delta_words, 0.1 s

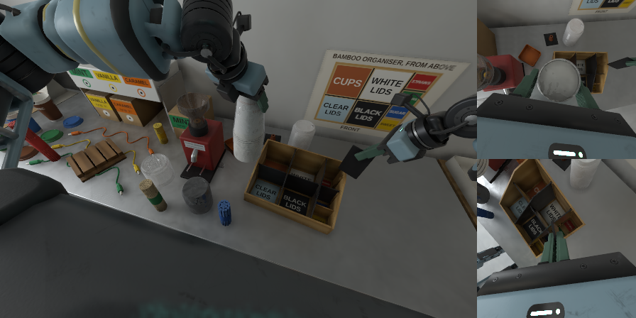R 337 355 326, -33 87 36, 75 1 66, 3. L 29 232 391, 34 82 45, 79 0 -61, 68. Base. Head 17 49. Camera 592, 0 75 66, 100 0 0

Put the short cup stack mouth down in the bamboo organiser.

R left 4 down 8 away 14 tipaway 1 ccw 8 tipright 1 open 1 L right 46 down 18 away 20 tipaway 1 cw 1 close 4 B500500500 E500500
